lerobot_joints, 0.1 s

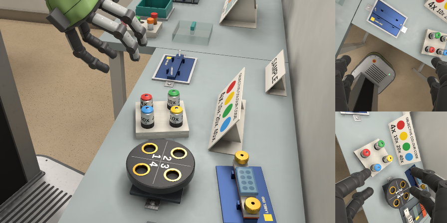R joints -19 -14 22 117 157 106 163, 482 -14 192, 50 36 -79, 85 -2 53, 64, tips 18 -40 147, 18 40 147, -18 40 147, -18 -40 147. L joints 0 -58 68 116 120 147 -105, 326 199 222, 22 0 -98, 69 -71 15, 126, tips 18 74 147, 18 -74 147, -18 -74 147, -18 74 147. Torso joints 785. Camera 827 -467 481, -39 70 -60, 87 49 2
{"right_j1.pos": -18.5, "right_j2.pos": -13.9, "right_j3.pos": 21.8, "right_j4.pos": 116.7, "right_j5.pos": 157.0, "right_j6.pos": 106.1, "right_j7.pos": 162.7, "right_grip.pos": 51, "right_thumb_x.pos": 18.4, "right_thumb_y.pos": -40.1, "right_thumb_z.pos": 146.7, "right_index_x.pos": 18.4, "right_index_y.pos": 40.0, "right_index_z.pos": 146.7, "right_middle_x.pos": -18.4, "right_middle_y.pos": 40.0, "right_middle_z.pos": 146.7, "right_ring_x.pos": -18.4, "right_ring_y.pos": -39.9, "right_ring_z.pos": 146.7, "left_j1.pos": 0.3, "left_j2.pos": -58.4, "left_j3.pos": 67.7, "left_j4.pos": 115.6, "left_j5.pos": 120.4, "left_j6.pos": 147.3, "left_j7.pos": -105.2, "left_grip.pos": 100, "left_thumb_x.pos": 18.4, "left_thumb_y.pos": 74.0, "left_thumb_z.pos": 146.6, "left_index_x.pos": 18.4, "left_index_y.pos": -74.1, "left_index_z.pos": 146.5, "left_middle_x.pos": -18.4, "left_middle_y.pos": -74.1, "left_middle_z.pos": 146.5, "left_ring_x.pos": -18.4, "left_ring_y.pos": 74.1, "left_ring_z.pos": 146.5, "t1.pos": 785.0}

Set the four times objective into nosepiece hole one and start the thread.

{"right_j1.pos": -19.8, "right_j2.pos": -13.2, "right_j3.pos": 22.6, "right_j4.pos": 115.1, "right_j5.pos": 155.1, "right_j6.pos": 107.5, "right_j7.pos": 154.7, "right_grip.pos": 39, "right_thumb_x.pos": 18.4, "right_thumb_y.pos": -31.1, "right_thumb_z.pos": 146.7, "right_index_x.pos": 18.4, "right_index_y.pos": 30.0, "right_index_z.pos": 146.7, "right_middle_x.pos": -18.4, "right_middle_y.pos": 30.0, "right_middle_z.pos": 146.7, "right_ring_x.pos": -18.4, "right_ring_y.pos": -30.0, "right_ring_z.pos": 146.7, "left_j1.pos": 0.3, "left_j2.pos": -58.4, "left_j3.pos": 67.7, "left_j4.pos": 115.5, "left_j5.pos": 120.4, "left_j6.pos": 147.3, "left_j7.pos": -105.2, "left_grip.pos": 100, "left_thumb_x.pos": 18.4, "left_thumb_y.pos": 74.0, "left_thumb_z.pos": 146.6, "left_index_x.pos": 18.4, "left_index_y.pos": -74.1, "left_index_z.pos": 146.5, "left_middle_x.pos": -18.4, "left_middle_y.pos": -74.1, "left_middle_z.pos": 146.5, "left_ring_x.pos": -18.4, "left_ring_y.pos": 74.1, "left_ring_z.pos": 146.5, "t1.pos": 785.0}
